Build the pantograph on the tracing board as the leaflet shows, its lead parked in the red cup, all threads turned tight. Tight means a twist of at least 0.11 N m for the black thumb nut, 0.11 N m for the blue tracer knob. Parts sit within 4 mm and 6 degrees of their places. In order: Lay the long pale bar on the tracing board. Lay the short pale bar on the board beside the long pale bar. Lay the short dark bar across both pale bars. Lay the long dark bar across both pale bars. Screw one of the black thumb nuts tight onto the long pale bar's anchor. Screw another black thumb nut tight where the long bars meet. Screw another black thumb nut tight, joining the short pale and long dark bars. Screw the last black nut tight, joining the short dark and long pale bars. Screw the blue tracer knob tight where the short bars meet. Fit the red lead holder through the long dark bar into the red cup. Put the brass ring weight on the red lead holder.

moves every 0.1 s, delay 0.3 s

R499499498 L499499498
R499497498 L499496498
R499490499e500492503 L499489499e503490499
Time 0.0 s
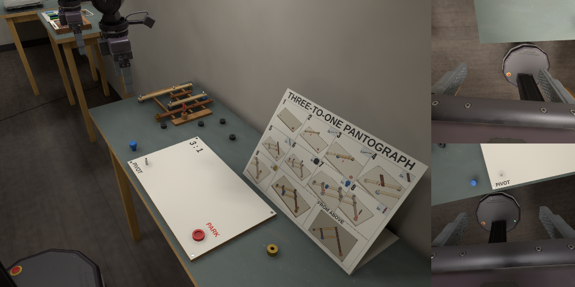C536 R439595454500600500542500409110e417512383 L381601536500600500542500409110e309512545

R499481499e500483503 L499481499e504482499
R499476498e500479503 L499476499e504478499
R499477498e500480502 L499476498e504478499
R499479498e501481503 L499479498e504479500
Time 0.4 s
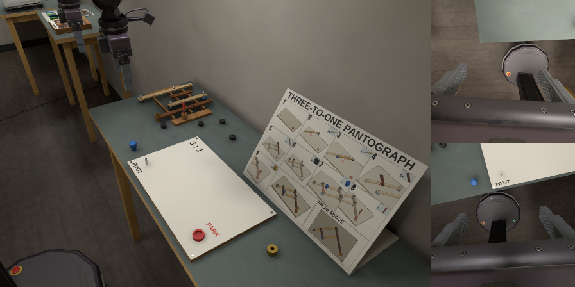C536 R439590454500600500542500409110e416508383 L381595536500600500542500409110e309508545

R499486498e502484503 L499486498e505482501
hold
R500500499 L500499499
hold
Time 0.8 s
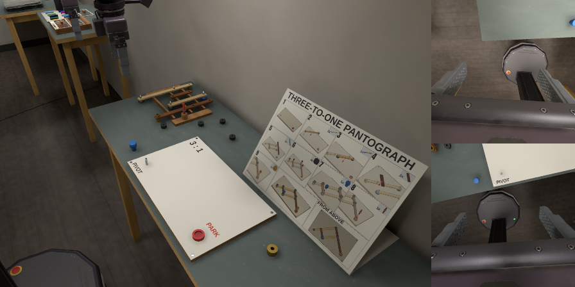C536 R439582454500600500542500409110e416499383 L381588535500600500542500409110e309500545

hold
hold
B501500501
B504502508
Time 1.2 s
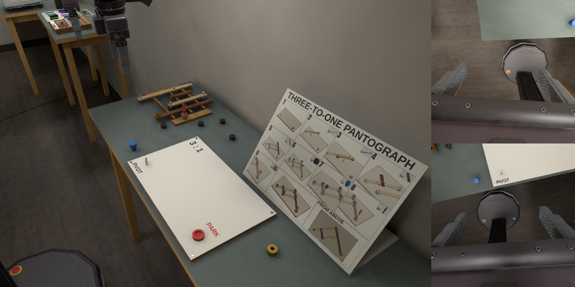C536 R439582454500600500542500409110e417499383 L382588536500600500542500409110e309499545

B510506519
B516510531
B522513541
B527516551
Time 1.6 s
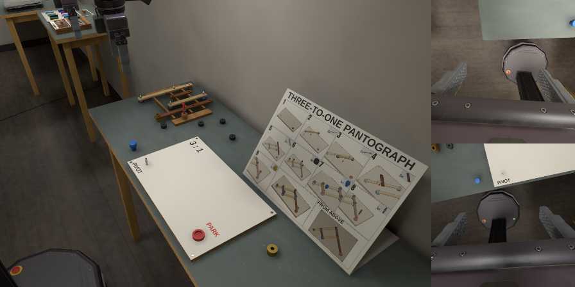C536 R440582460500600500545500411110e419499388 L379587539500600500545500411110e307499547

B531519560
B534522567
B536524572
B538525575
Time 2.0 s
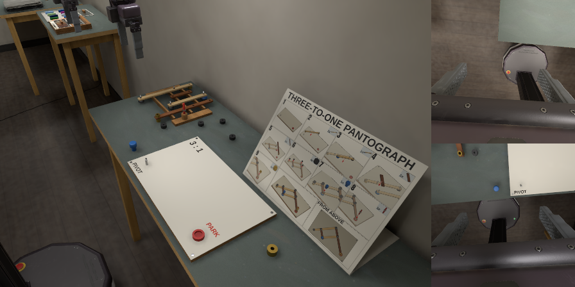C536 R441583488500600500557500418110e430499415 L370588558500600500557500418110e297499555

B538525576
B538525576
B538524574
B536523570
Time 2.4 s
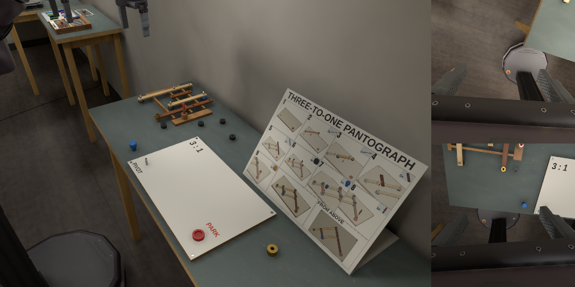C536 R432582532500600500574500433110e439499458 L347588584500600500574500433110e276499565

B532521564
B529518557
B525515548
B519512538
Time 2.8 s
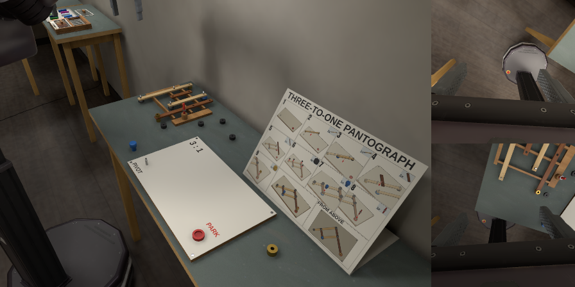C536 R415583572500600499587500450110e438499500 L321588604500600499587500450110e256499569

B513508527
B508504515
hold
hold
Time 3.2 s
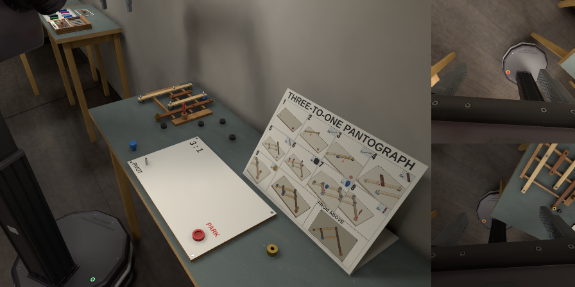C536 R402582592500600499592499461110e434499523 L304588613500600500592500461110e245499570

hold
hold
hold
R507506501500502500460
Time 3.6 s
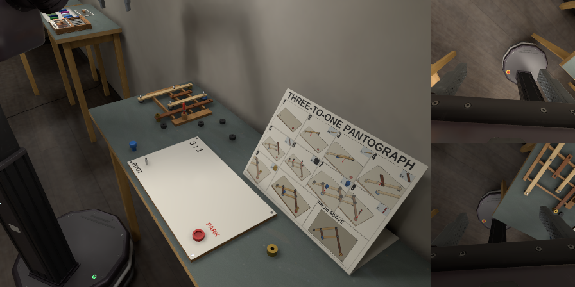C536 R402582592500600500592500462110e434499525 L304587612500600500593500462110e244499570

R517512500500505500460
R526518498500507500460
R532523497500509500500
R537528498501510500500 L502498497
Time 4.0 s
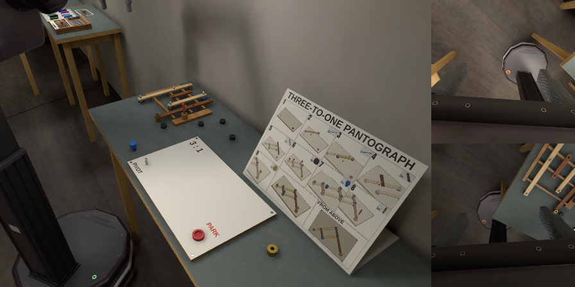C536 R405585593500600499591500459110e435501525 L303588613500600500593500462110e244499570

R540530499501511500460
R540531500500511500460e511516499
R540531500500511500466e508516501
R540530500500511500500e511523501
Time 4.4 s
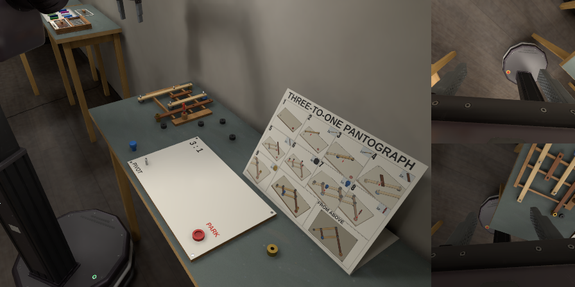C536 R423599593500600500583500444070e442508523 L304587612500600500593500462110e244499570

R540531500501512499500e512528502
R540531500501512499500e509527503
R540531499500511500500e507529504
R538532499500511500500e505530505
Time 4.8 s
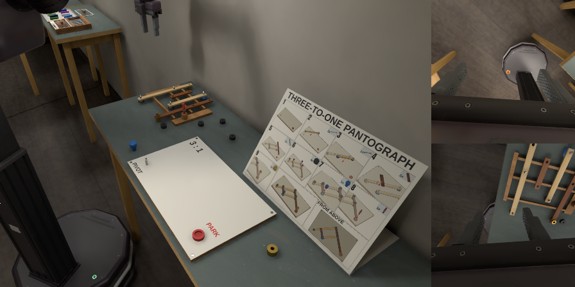C536 R438611593500600500573500432045e447517523 L304587613500600500593500462110e244499570

R535535500501510500500e502531507
R530540500501508500500e498533510
R524543499500507499500e497538511
R517546499500505499500e492536514
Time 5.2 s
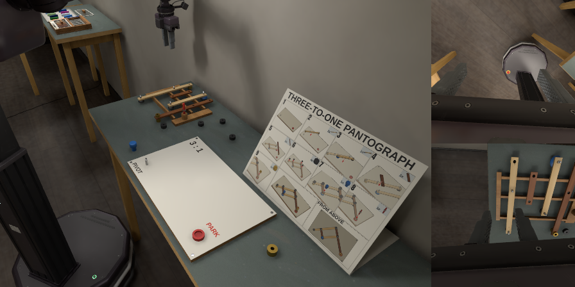C536 R455626594500600500561500421036e450530524 L304588612500600500593500462110e244499570

R512547499501503500500e490536513
R507540500501502500500e487531511
R502532498e487526511
R500521499
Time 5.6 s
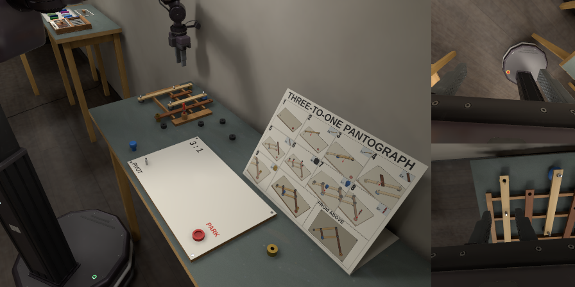C536 R464646594500600500554500416036e448545528 L304587613500600500593500462110e244499570

R499514498
R499508498
R499504498
hold
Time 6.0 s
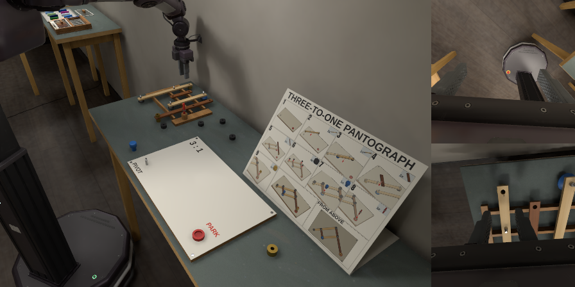C536 R465657594500600500554500416036e445553530 L304588613500600500593500462110e244499570

hold
hold
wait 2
R499498497
R499498496
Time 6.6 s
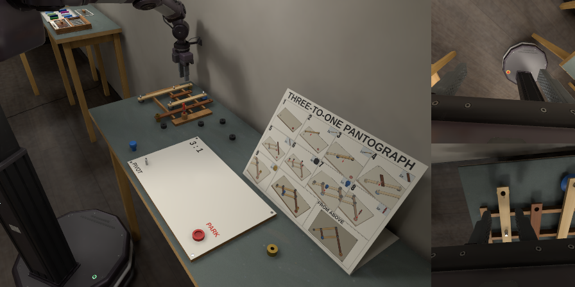C536 R465659594500600500554500416036e444554530 L304588612500600500593500462110e244499570

hold
hold
hold
R499505498
R499512498500501500500
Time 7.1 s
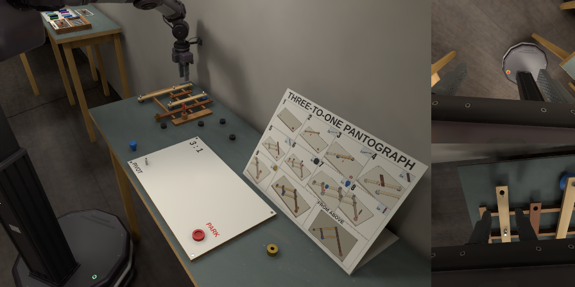C536 R465658593500600500554500416036e445553530 L304587612500600500593500462110e244499570

R499517498
R499520498
R499517497
R500511497501500499500
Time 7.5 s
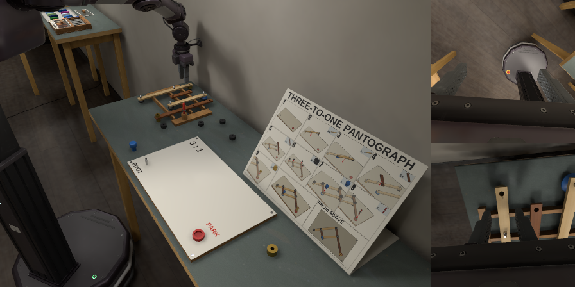C536 R465662594500600500553500415036e443557531 L304587612500600500593500462110e244499570

R500506498
R500503498
R499500498500500500500
hold
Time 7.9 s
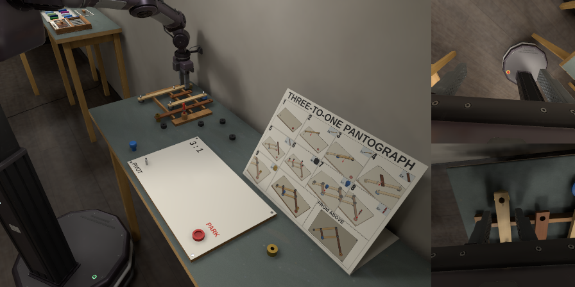C536 R465669593500600500553500415036e440561532 L304588613500600500593500462110e244499570

hold
R499499498500500500464
hold
hold
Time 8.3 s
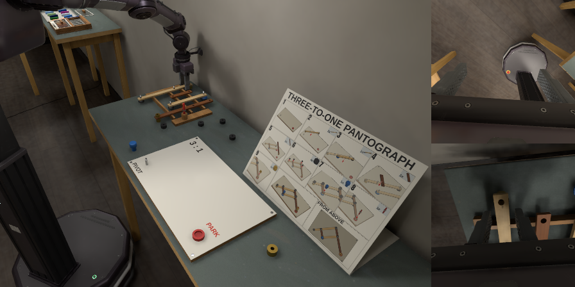C536 R465670593500600500553500415036e439562533 L304588613500600500593500462110e244499570

hold
hold
hold
hold
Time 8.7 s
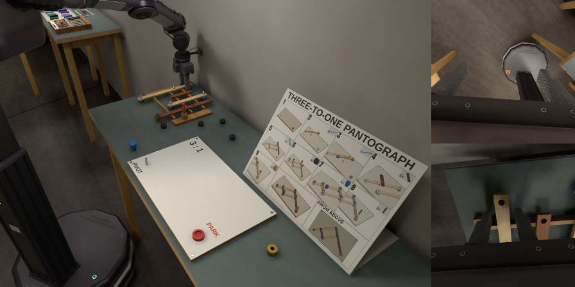C536 R465670593500600500553500415026e439562533 L304588612500600500593500462110e244499570

hold
hold
hold
hold
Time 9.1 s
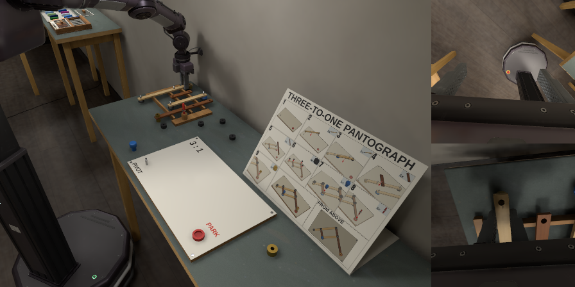C536 R465670593500600500553500415019e439562533 L304588612500600500593500462110e244499570

R499489497
R499479495500499500500
R499473486500494500500
R497473473500488500500e530474474
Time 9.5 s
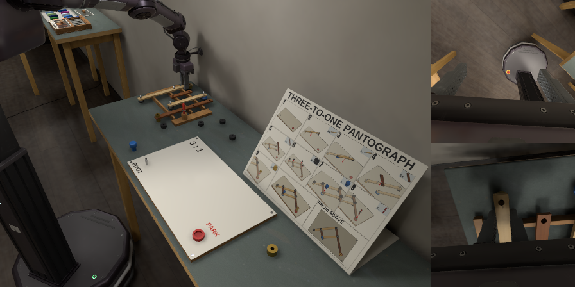C536 R465667593501600500553500415019e440560532 L304588613500600500593500462110e244499570

R496478460500482500500e531472464
R494486451499478501500
R492491447499476501500
R492494447499475501500
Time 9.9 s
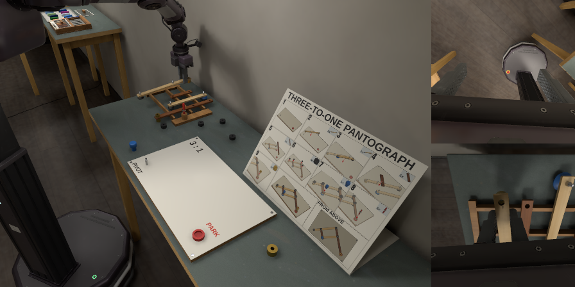C536 R464658583501600501567500425019e454549519 L304588613500600500593500462110e244499570

R493496448499475501500
R493498448499475501500
R493498448500475500500
R493498447500475500500e504503451
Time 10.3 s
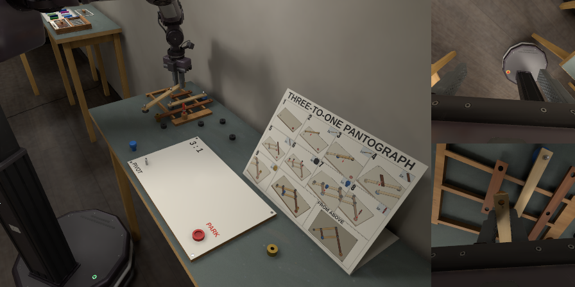C536 R461655561500600500589500455019e463543499 L304587612500600500593500462110e244499570

R493497448500475500500e501504449
R494497447499475500500
R494497448499474500500
R494498448499474500500
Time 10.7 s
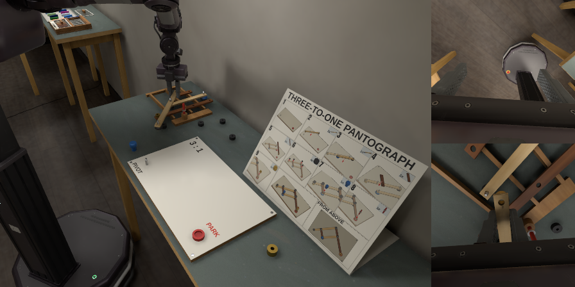C536 R458654538500600501600500492019e465543476 L304588612500600500593500462110e244499570

R494498448500475500500
R493498448500475500500
R493498448499475500500
R493498448499475500500
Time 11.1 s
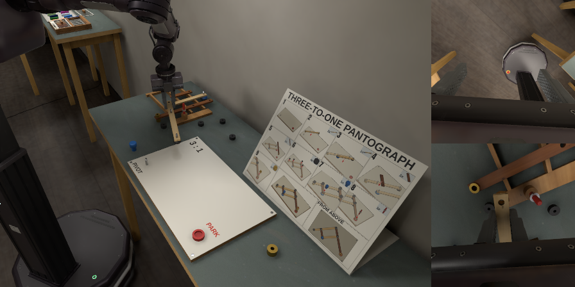C536 R456654515500600501595500531019e459544452 L304587612500600500593500462110e245499570

R494498447499474500500
R494498448500474500500e465489460
R493498448500475500500e464487465
R493499448499475500500e466482472
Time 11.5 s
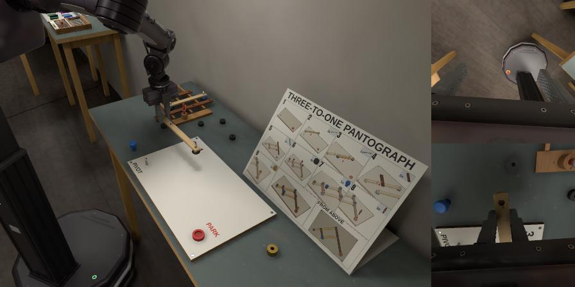C536 R454653492500600500577500564019e446541431 L304587612500600500593500462110e245499570

R493501448499475499500e468479478
R494503450500475499500e470479483
R495506458500479500500e482481492
R496508468500485500500e497483502
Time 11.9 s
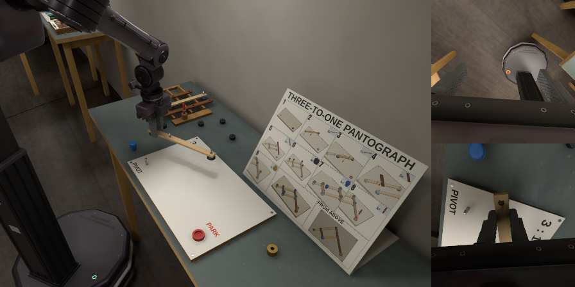C536 R451653470500600500547500588019e431533418 L304587612500600500593500462110e245499571

R498510481499491499500e507489506
R499510492499496499500e507499504
R499508497
R499505499500499500500
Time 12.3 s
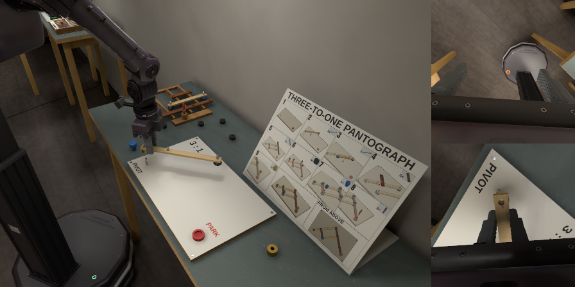C536 R449657455500600500524500597019e427527417 L304587612500600500593500462110e245499571

hold
hold
hold
hold
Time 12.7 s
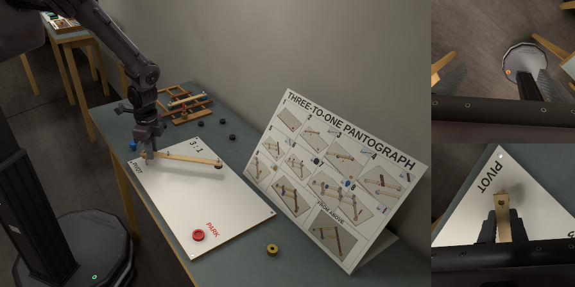C536 R449659455500600499523501597019e429528418 L304587612500600500593500462110e245499570

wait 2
R499500500
hold
R499500500
hold
